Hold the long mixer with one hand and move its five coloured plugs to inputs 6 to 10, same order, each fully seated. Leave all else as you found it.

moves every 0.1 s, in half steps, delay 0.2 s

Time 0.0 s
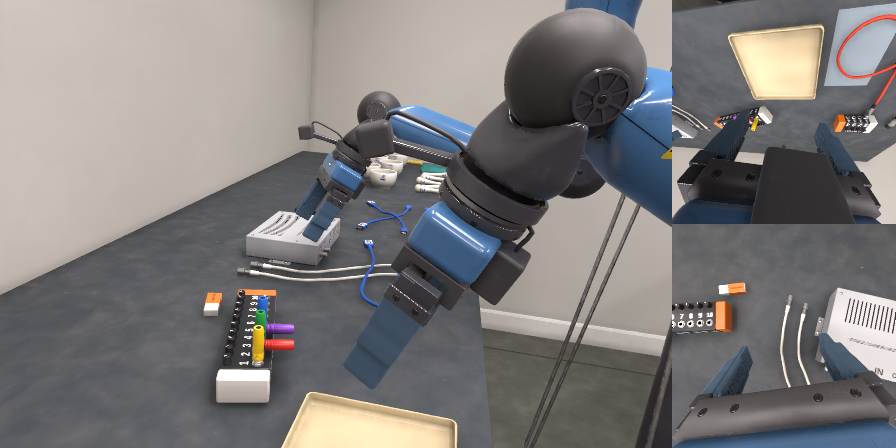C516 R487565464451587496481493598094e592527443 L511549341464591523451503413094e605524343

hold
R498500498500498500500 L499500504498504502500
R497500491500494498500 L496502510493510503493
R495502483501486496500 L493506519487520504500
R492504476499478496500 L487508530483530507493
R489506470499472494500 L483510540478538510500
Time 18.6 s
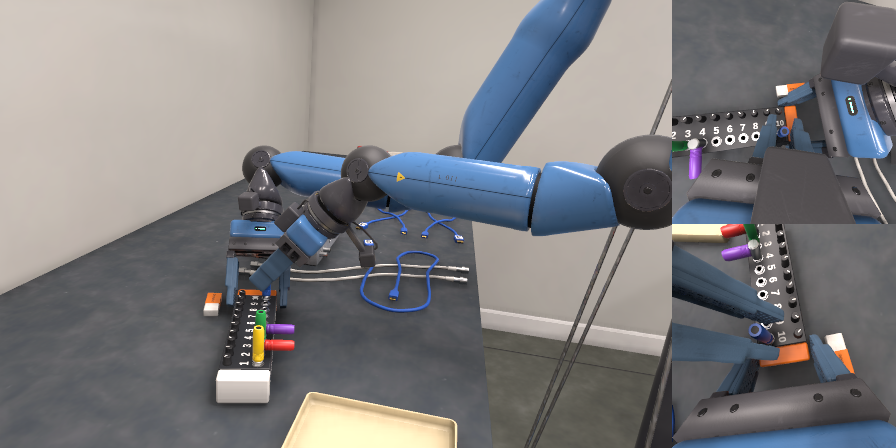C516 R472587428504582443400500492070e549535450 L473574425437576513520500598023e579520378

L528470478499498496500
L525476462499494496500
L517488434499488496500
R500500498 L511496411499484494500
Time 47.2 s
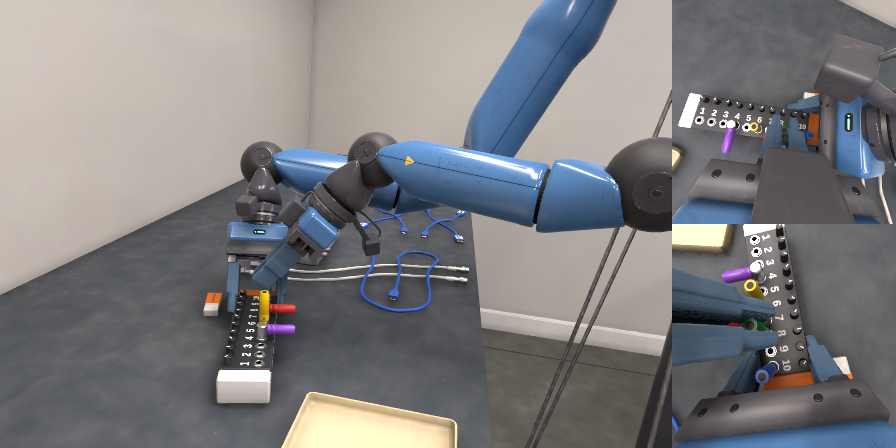C516 R473585419503586449400500493060e549535447 L475570415436577495493500600012e580520378

L496542499
L496552499501500494500
L496546499
L496532499501500494500
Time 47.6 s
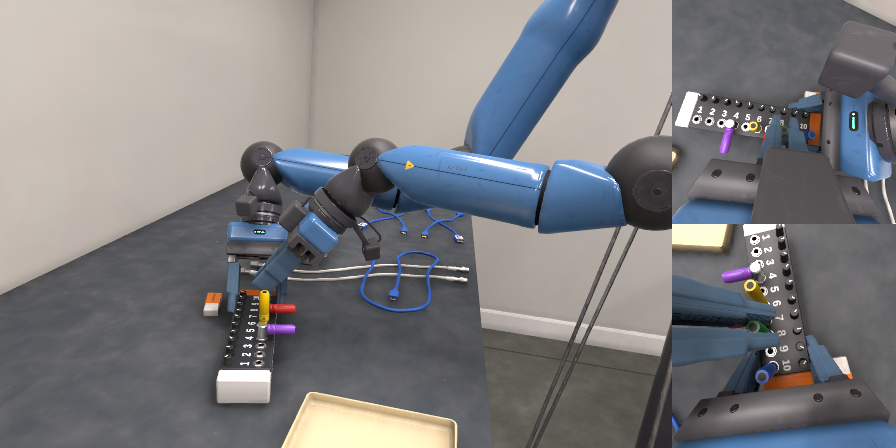C516 R473585419503586449400499493060e549535447 L475573415436576495493500600012e580520378

hold
hold
L494522499501500496500
L494512499500500498511
L494510499
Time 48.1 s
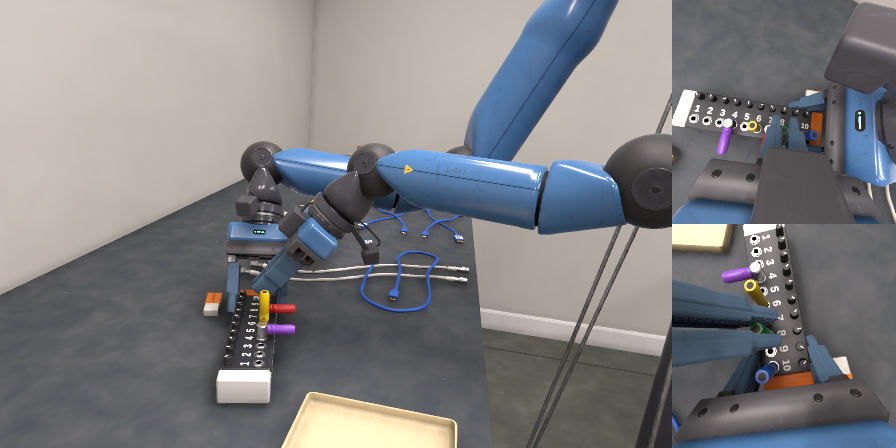C516 R473585419503586449400499493060e549535447 L475574415436577495493500600012e579520378

L494510499500500498500
hold
hold
hold
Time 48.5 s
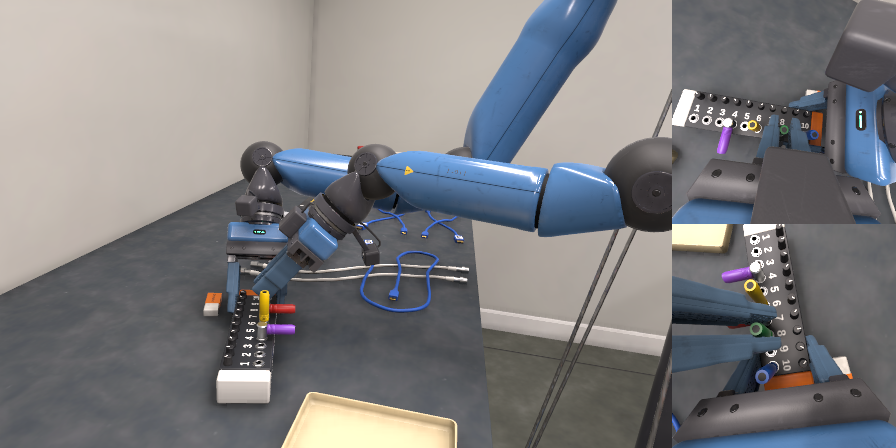C516 R473585419503586449400500493060e549535447 L475574415436576495493500600023e580520378

L494504501
L508488501
L523474498501500496500
L526480478503500492500
L522492455508500491500
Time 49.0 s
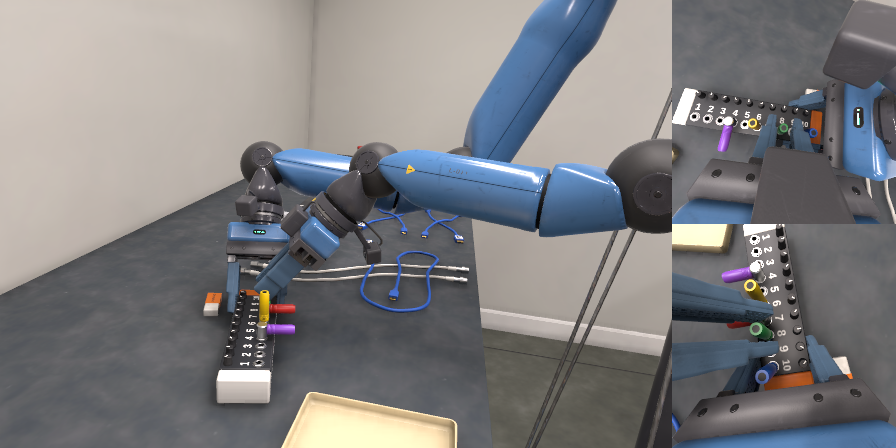C516 R473585419503586449400500493060e550535447 L476572415436577495493500600023e582522378

L516508428512500488500
L513522413515500486500
L504534432512500490500
L496544463505500493500
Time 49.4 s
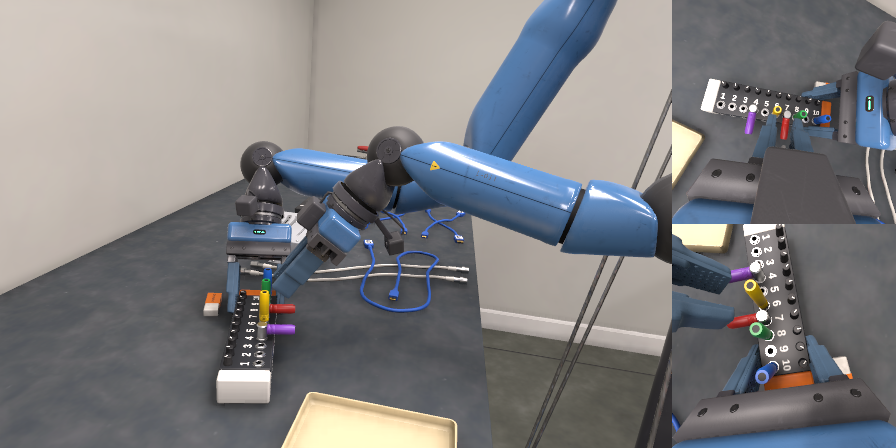C516 R473585419503586449400500493060e549535447 L483569408440580499493496600023e588528370

L488548486
L486548498500500498500
L487532502
hold
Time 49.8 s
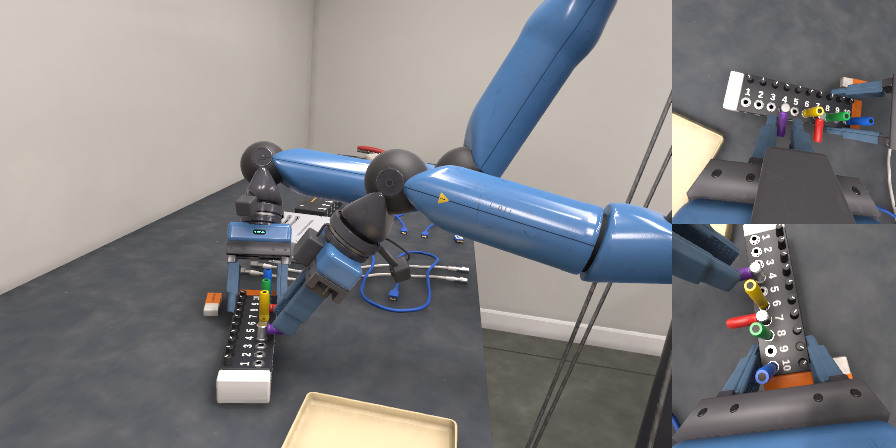C516 R473585419503586449400500493060e549535447 L484577396445584504492490599023e590531364

hold
hold
hold
L494506499500500500477
hold
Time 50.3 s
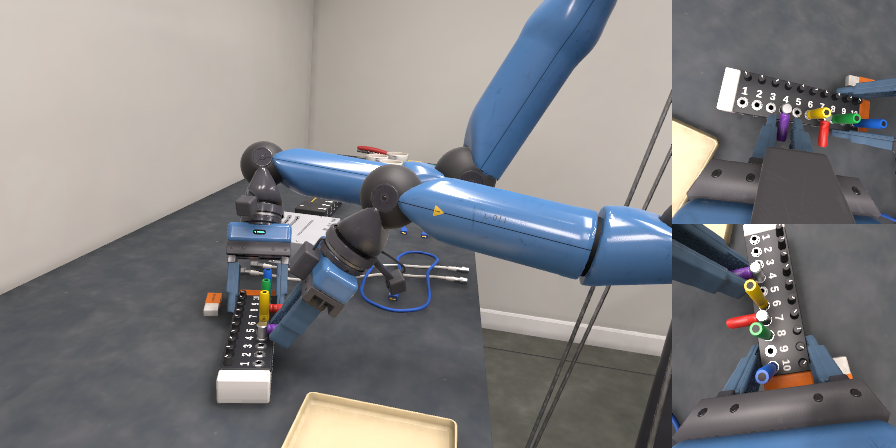C516 R473585419503586449400500493060e549535447 L483580396445583505493490599023e589530365

hold
hold
hold
hold
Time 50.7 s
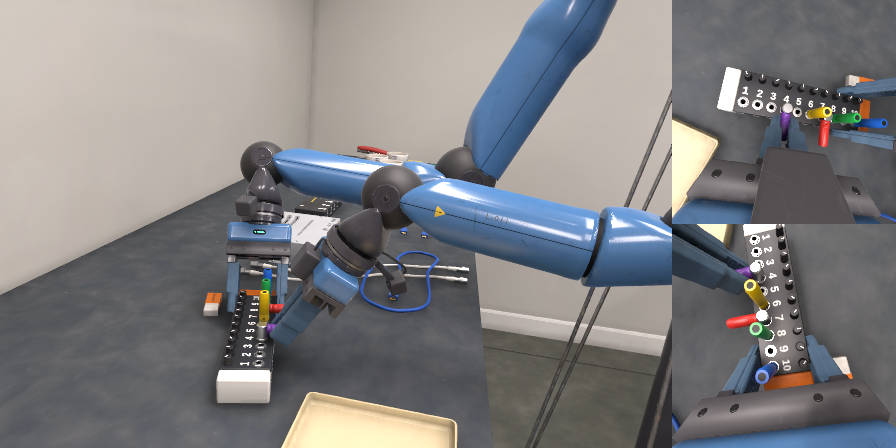C516 R473585419503586449400500493060e549535447 L484580396445583505493490599012e590530364

L492502501
L492494499500500502500
L492486499499500504500
L492480501
L492476501499500504500
L492476501501500506500
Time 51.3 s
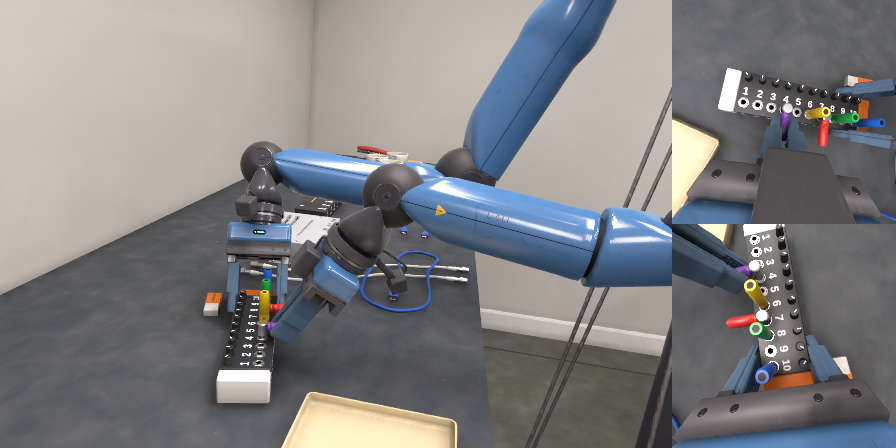C516 R473585419503586449400500493060e550535447 L484579396444583504493490599011e590531364

L494472499501500508500
L498474500
L498488500500500502500
hold
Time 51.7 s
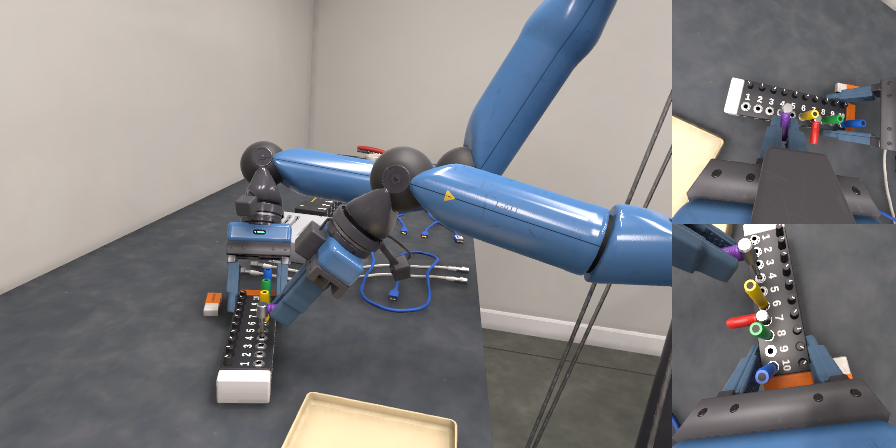C516 R473585419503586449400500493060e549535447 L484572396440580504493489599011e591531364

L492510499
hold
L492506499
R505534493 L490496498
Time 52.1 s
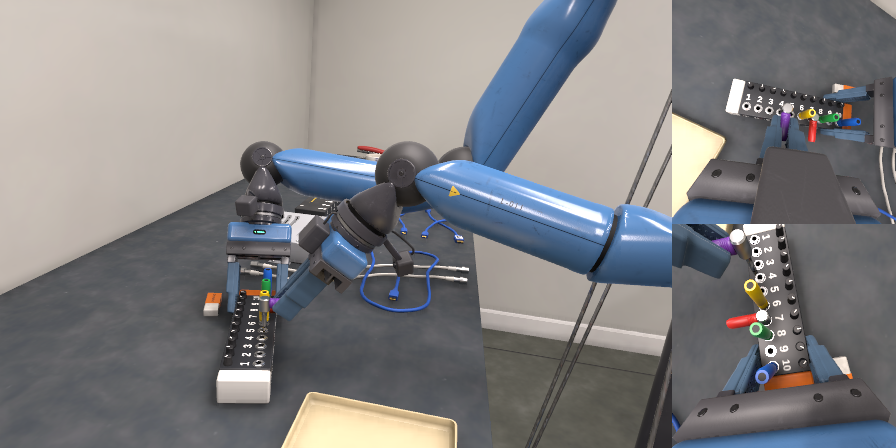C516 R473585419503586449400500493060e549535447 L484571396440580504493490599011e592532364

R502516498500500500500 L490484500500500498500
R500506502500500500510 L490472500
L494468499500500498500
L500464502
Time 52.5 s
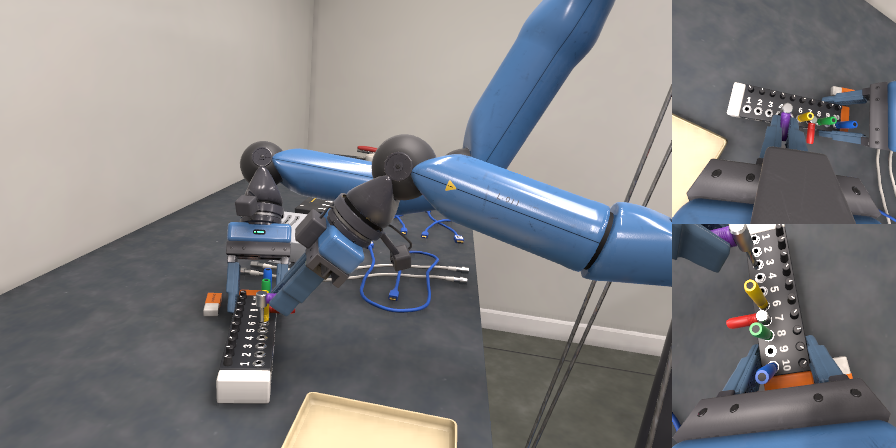C516 R473585419504586449400500493060e550536447 L483569396440580504493489599011e592532364

L501462508
R500500500 L499466516
L498476524
L497484530
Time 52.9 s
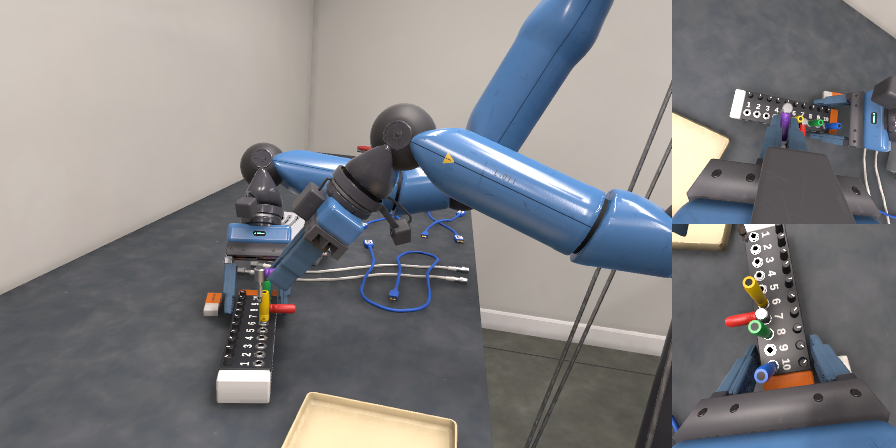C516 R473586420503586449400500493070e550536447 L482560397441580504493489599011e590531365

L498490536
R501500508498500500500 L498496538
R500500524492500499500 L497498540
R498500536488500498500 L497500540
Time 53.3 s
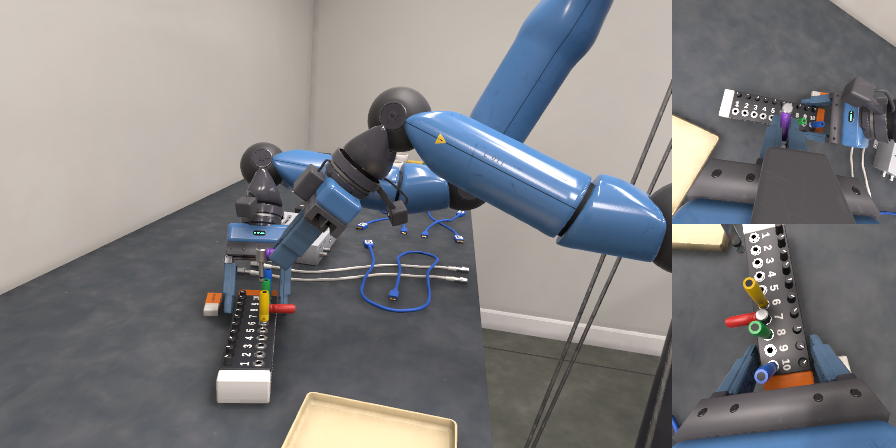C516 R473586420503586449400500493070e551536447 L482557404441580504493489599011e588528368

R498498538488500500500 L497502542
R497498530492500501478 L498504538
L498508534502502500500
L499514528
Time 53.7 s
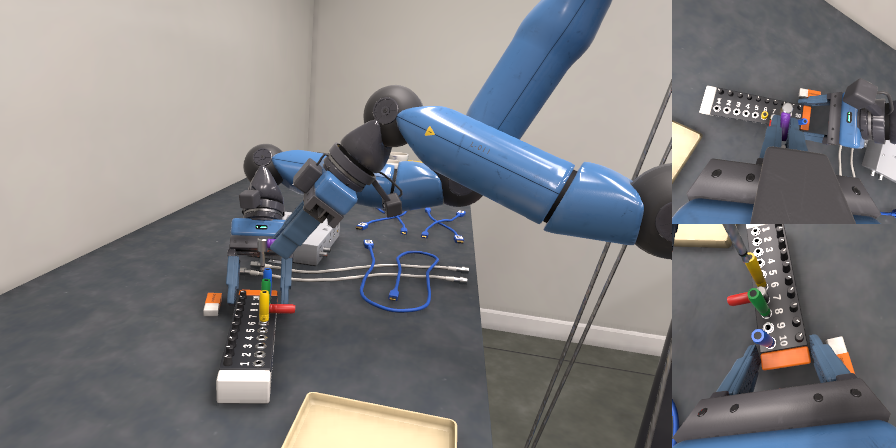C516 R472586427504581442400500493070e549535450 L481557413441580504493489599011e585526373

L500522522
L499528516
L500532510
R502506498 L501534506
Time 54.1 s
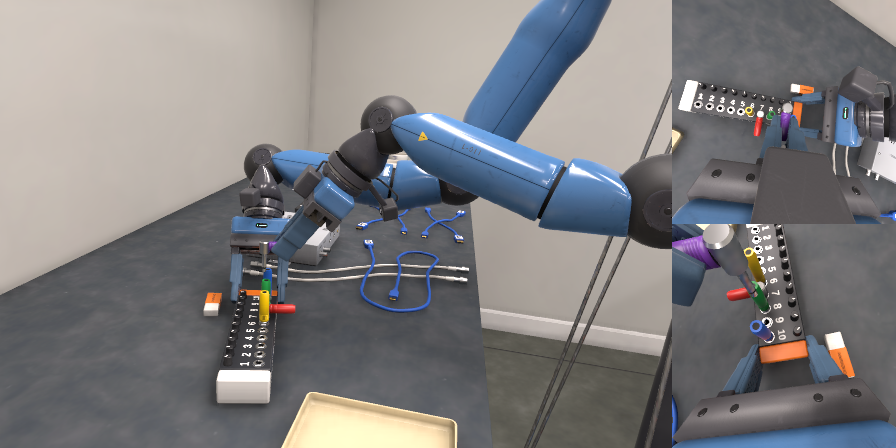C516 R472585428504581441400500493060e549535451 L481561419441580505494489599011e584524376

R503516494504500499500 L500534502
R503522494 L500532498
R503524494504500499500 L498528498
L496522499
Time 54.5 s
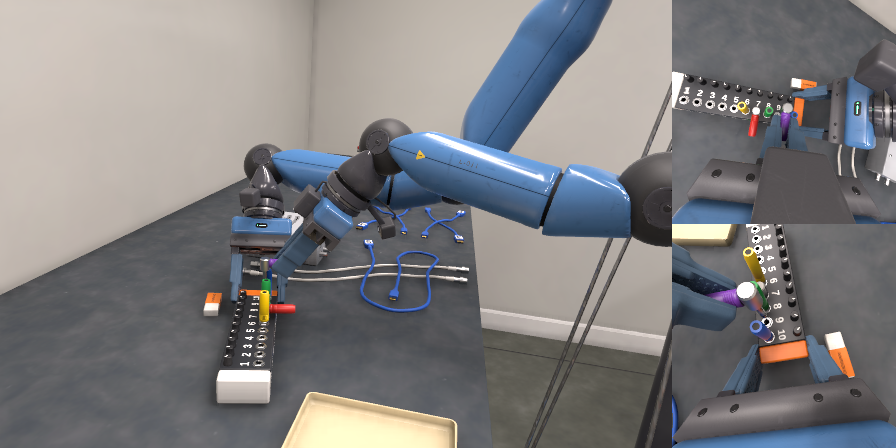C516 R472585428504581442400500493060e548535451 L481568421440580505494489599011e584524377

hold
hold
R503522494504500501500
hold
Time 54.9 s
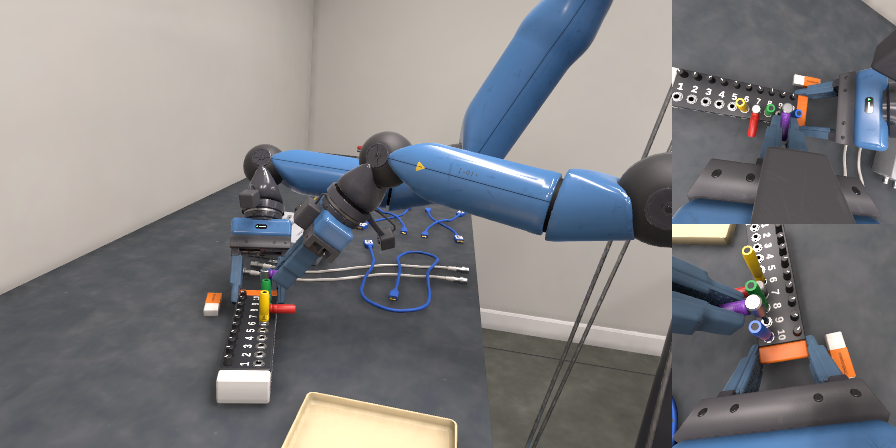C516 R472586428504582442400500493060e548534451 L481572421440580505494489599011e584524376

L496502497
hold
R503522492
hold
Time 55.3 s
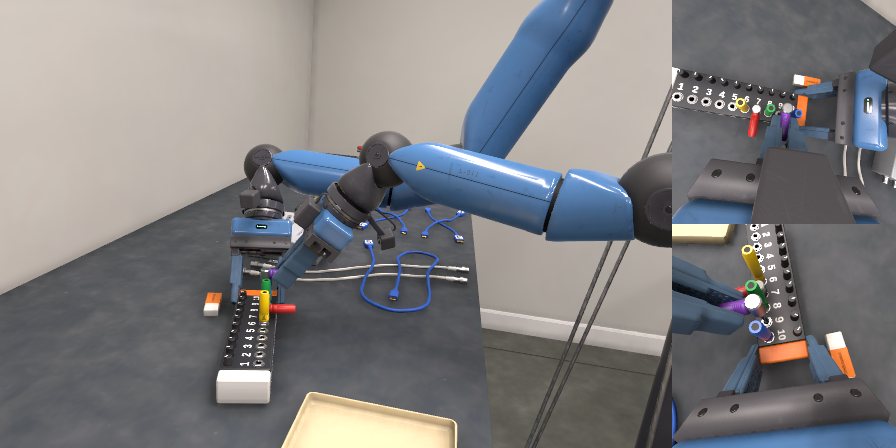C516 R472586428504582443400500493060e548535451 L481572420440580505494489599011e584524376

hold
R503522492
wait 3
L498502500
L500500500
L500498498
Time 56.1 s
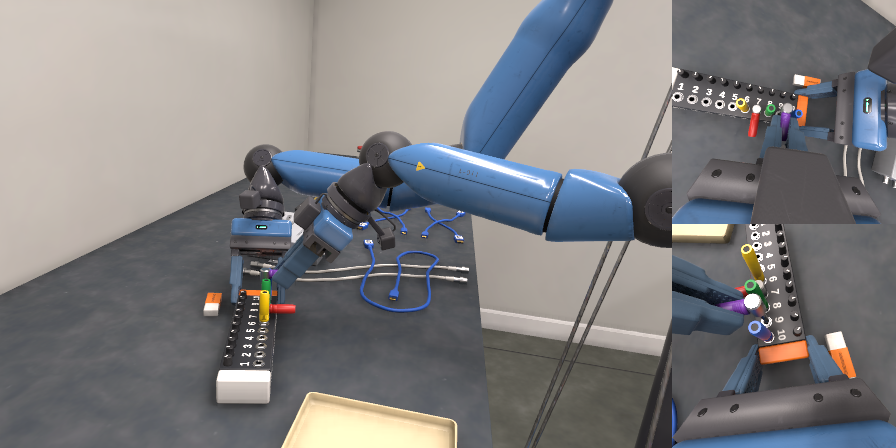C516 R472586428504582443400500493060e548535451 L481572420440580505494489599011e584524376

hold
L498502500
hold
hold
L496508497
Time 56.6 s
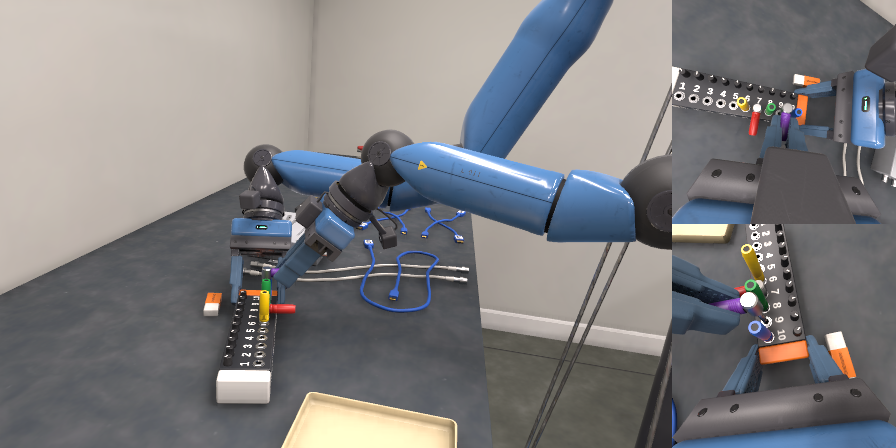C516 R472586428504582443400500493060e548535451 L482571421440580505494489599011e585524376

L498516498
L498518498500498500500
L496520499
L496522499500500498500
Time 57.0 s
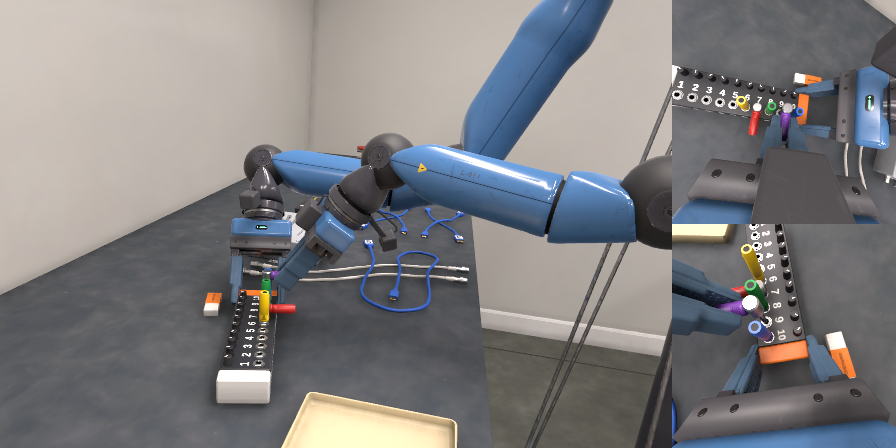C516 R472586428504582443400500493060e548535450 L482573420441580505494489599011e585524376

L498522500
L498516500
hold
hold
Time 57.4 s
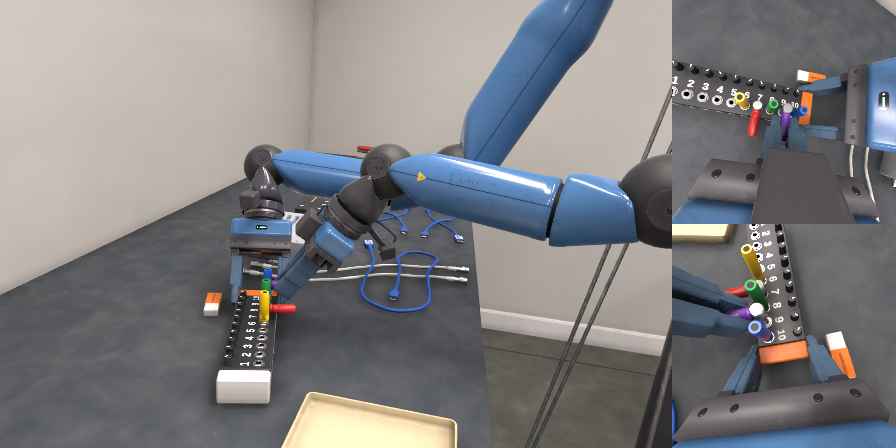C516 R472586428504582443400500493060e548535451 L482576420440580505493489599011e585524376

hold
L498512500501500494500
L496520499499500492500
L498526500
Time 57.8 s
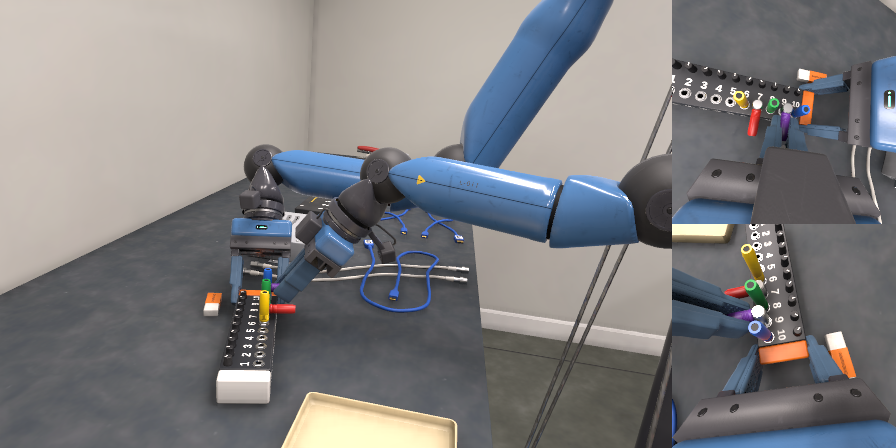C516 R472586428504582443400500493060e548535450 L482577420441580505493489599011e585524376

L496534499501502494500
L496540497501502492500
L496542497
L496530499
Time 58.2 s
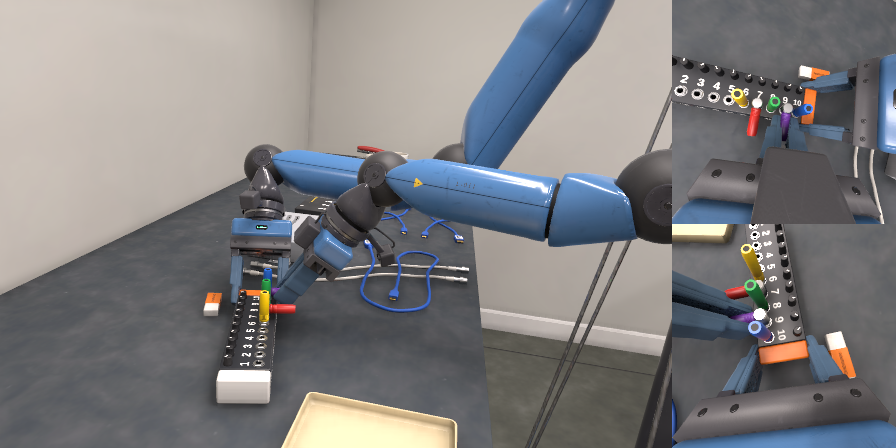C516 R472586428504582443400499493060e548534451 L482580420442581505493488599012e583523377

hold
hold
R503514496 L496518497501500496500
R502506500500500500514 L496508497500500498511
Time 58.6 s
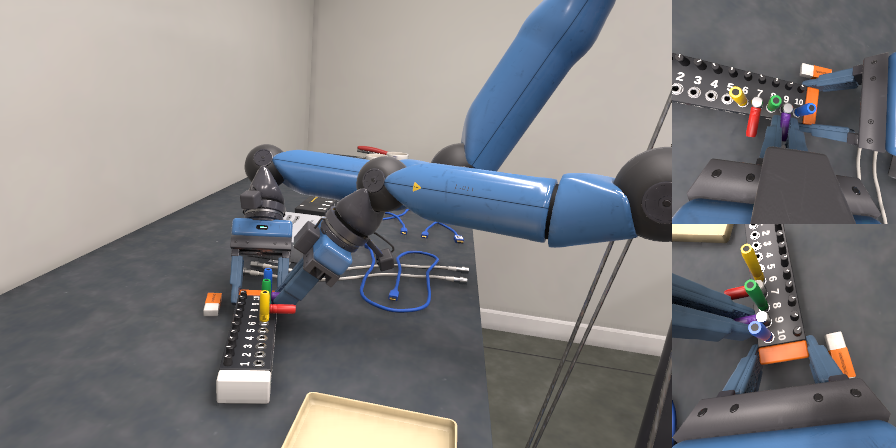C516 R472586428503582443400499493060e548534451 L482581420442581505493489599011e583523377

L496506497
R500504500 L496506497500500500500
R500504500
hold
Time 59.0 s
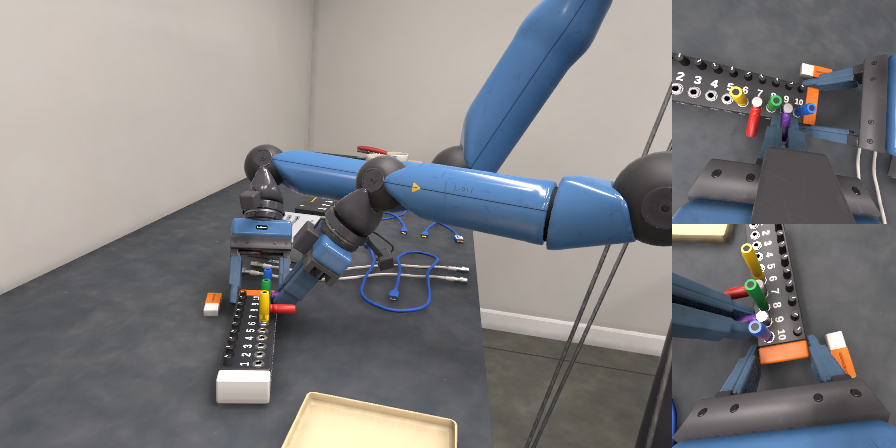C516 R472587428504582443400499493071e549535450 L482581420442582505492488599017e584523377

hold
R502498500500500502503 L502496500
R502488502 L504478499
R499476506500500500505 L509458497500500500505
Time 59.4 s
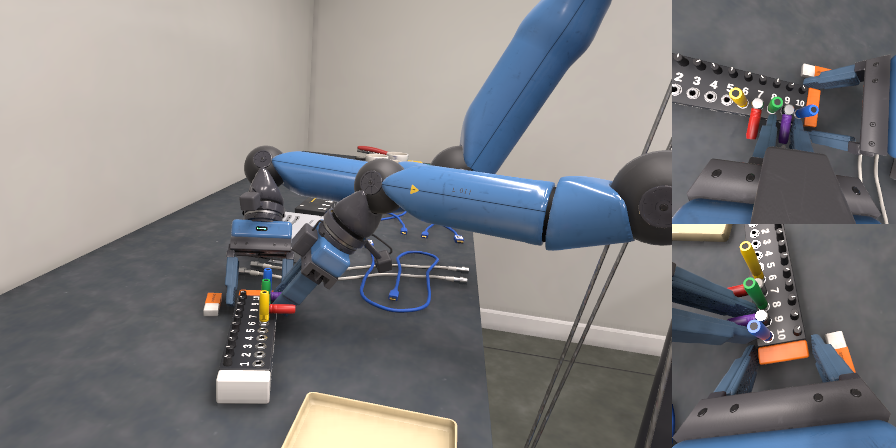C516 R472587428503582443400499493077e549535450 L481581420442582505492488599022e583523377

R498458510 L515442496
R500444512500500500506 L523434496498500500520
R500440512 L527438496
R500444512 L516466499500500500500
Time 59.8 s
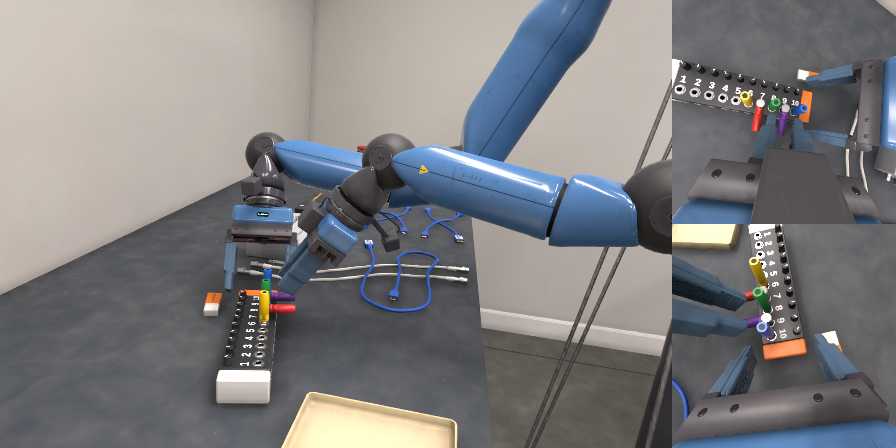C516 R472580430503582443400499493088e549535451 L484571419442582505492488599031e586525375

R499466508 L504492501
R500490502
hold
hold
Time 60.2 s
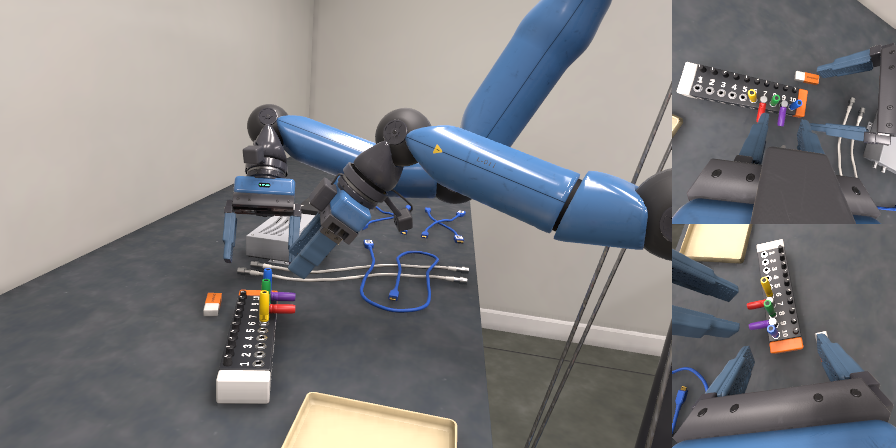C516 R472570432503582443400499493088e548534452 L487564419442582505493489599042e588527375

hold
hold
L504498501
L506498501
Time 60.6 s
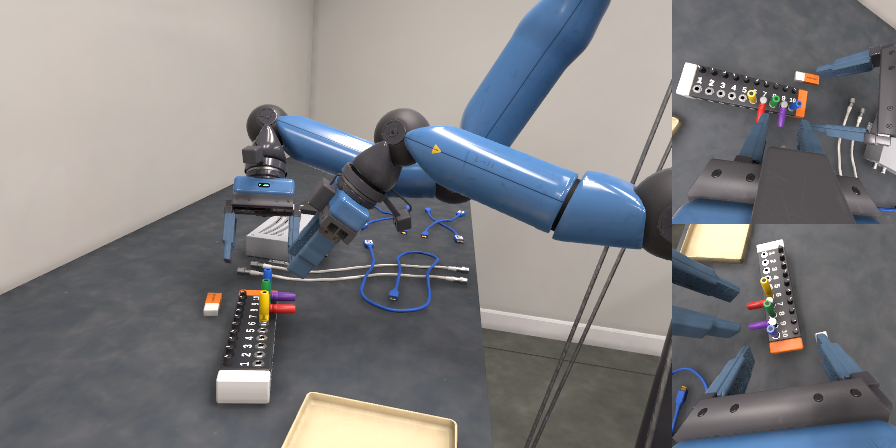C516 R472570432503582443400499493088e548534452 L486565419442582505492489599042e588527375

hold
hold
hold
R500494500 L500494500
R500480500e500482500 L500480500e500482500
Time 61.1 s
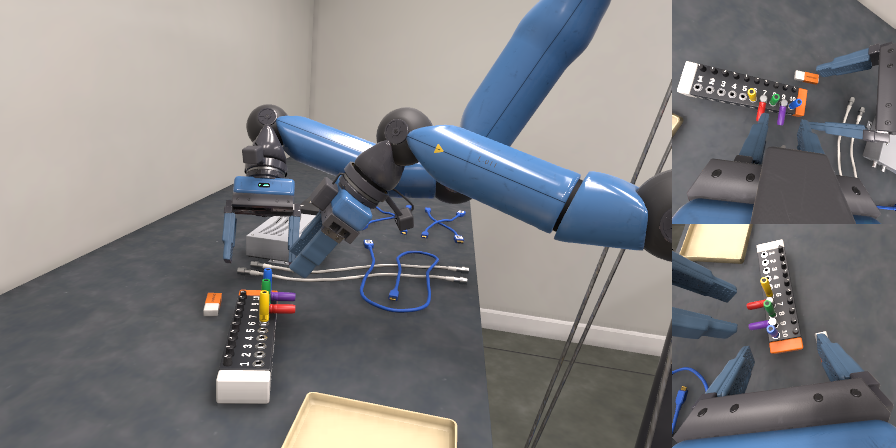C516 R472570432503582443400499493088e548534452 L487564419442582505493489599042e589527375

R500464500e500464500 L500464500e500464500
R500454500e500456500 L502454500e500456500
R502452500e500458500 L502452500e500458500
R502454500e500460500 L502454500e500458500
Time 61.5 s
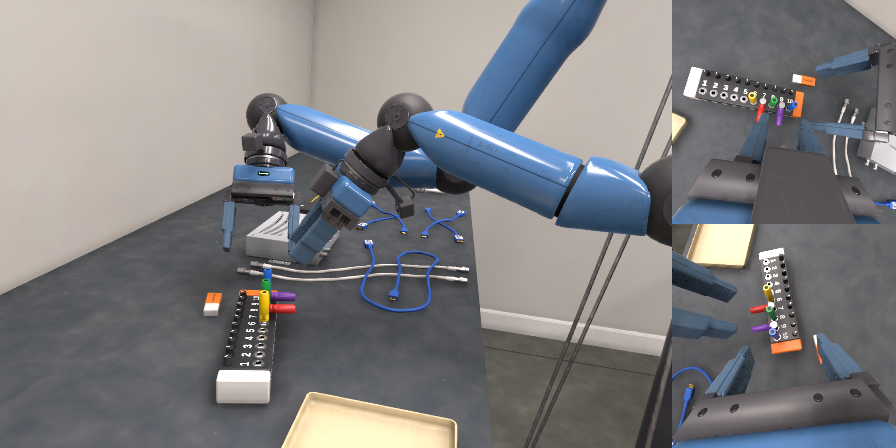C516 R472564432503582443400499493088e548530452 L487558419442582505493489599042e588523375

R500464500e500460500 L500464500e500460500
R500480500e502470500 L500480500e500470498
hold
hold
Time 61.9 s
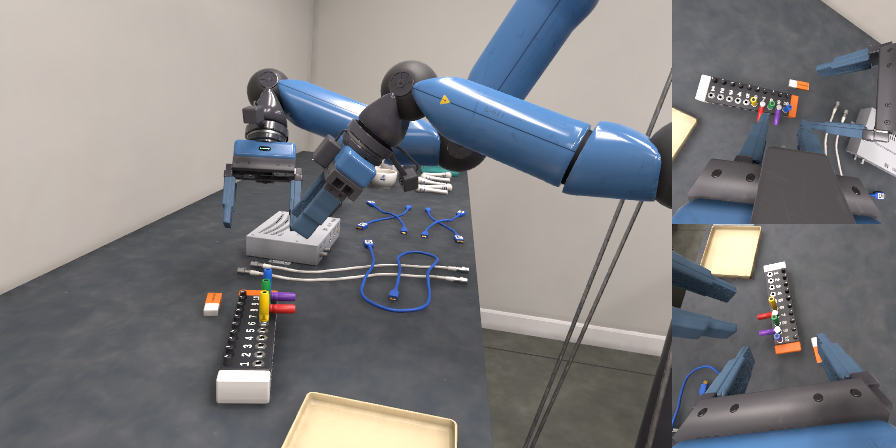C516 R472555432503582443400499493088e548521452 L487549419442581505493489599042e588514375

hold
hold
hold
hold
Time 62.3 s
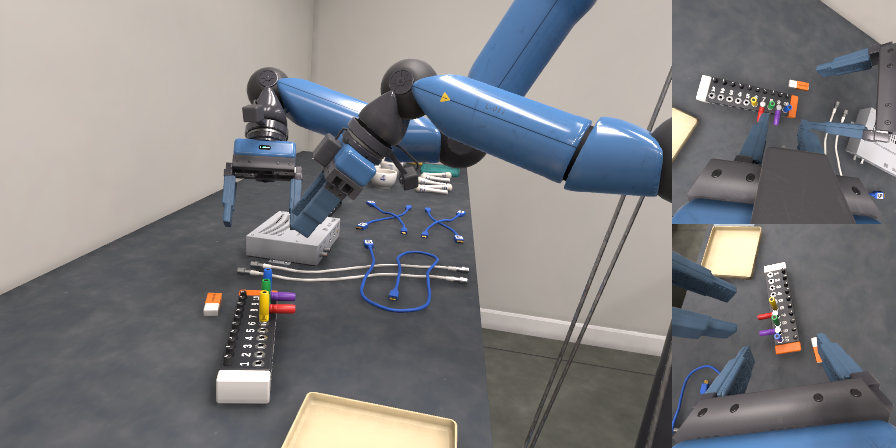C516 R472555432503582443400499493088e548520452 L487549419442582505493489599042e589512375

L500500500
hold
hold
hold
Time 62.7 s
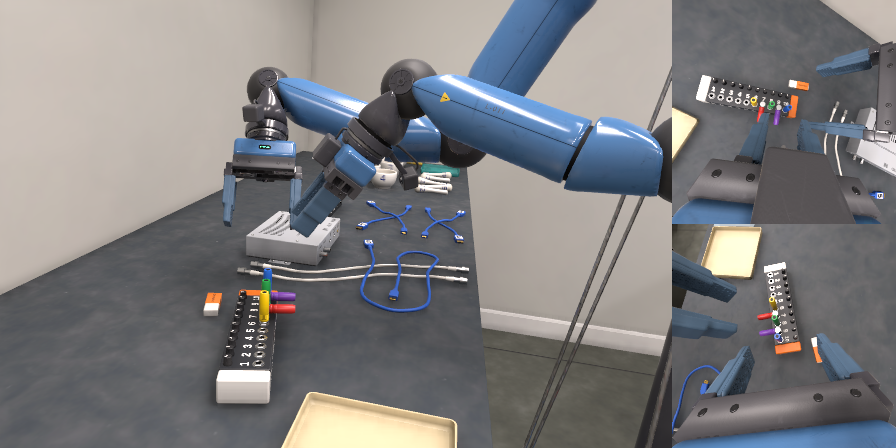C516 R472555432503582443400499493088e548520452 L487549419442582505493489599042e589512375

hold
hold
hold
hold
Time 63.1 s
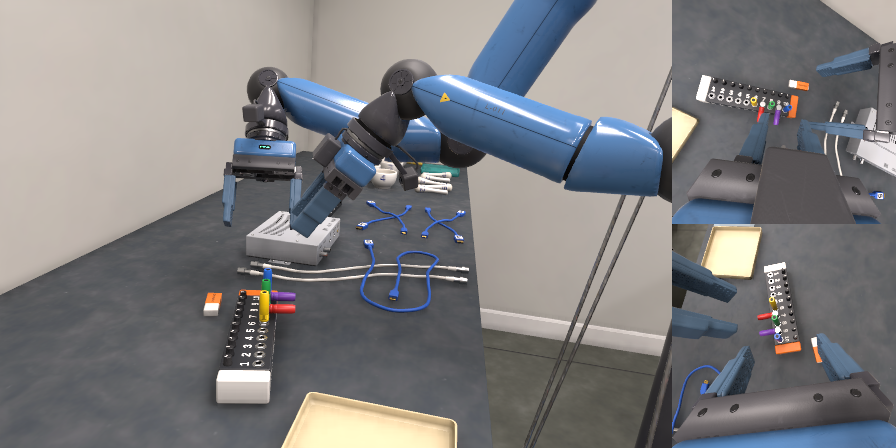C516 R472555432503582443400499493088e548520452 L487549419442582505493489599042e589512375

done
